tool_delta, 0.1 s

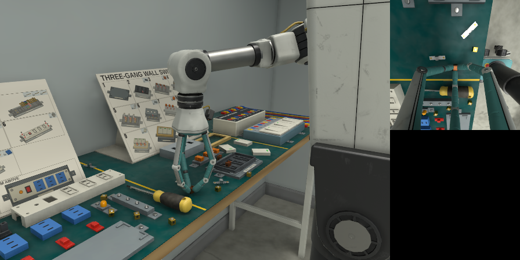R -10 342 695, 0 100 0, 41 0 -91, 7, tips 0 -10 199, 10 7 199, -7 4 199. Base. Camera 359, 0 27 96, 100 -1 0

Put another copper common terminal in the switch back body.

R500500485500500500493t500507498i491493497m508495497 B500500500
